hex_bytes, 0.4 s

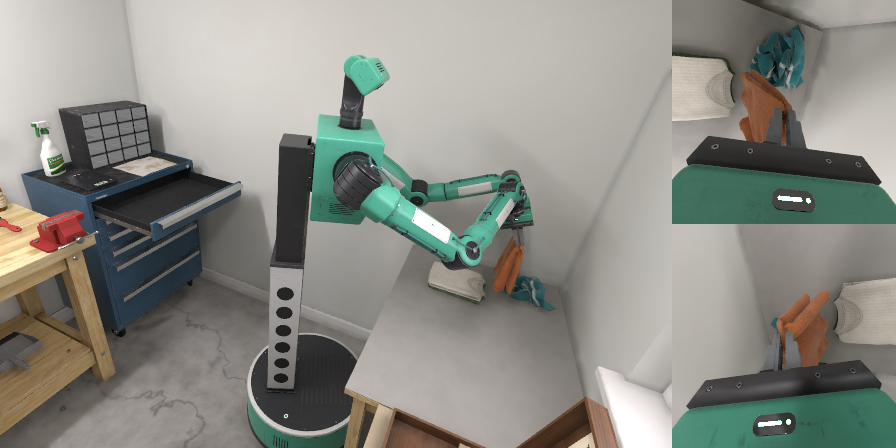R 767 622 1158, 41 90 -16, -83 44 34, 6. L 823 625 1292, 39 91 -17, 84 -42 -34, 7. Base. Camera 1740, 5 47 88, 99 -10 0

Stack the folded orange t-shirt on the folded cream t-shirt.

7DC80A7FE800800800FFD8247F4802800800800F58801804801
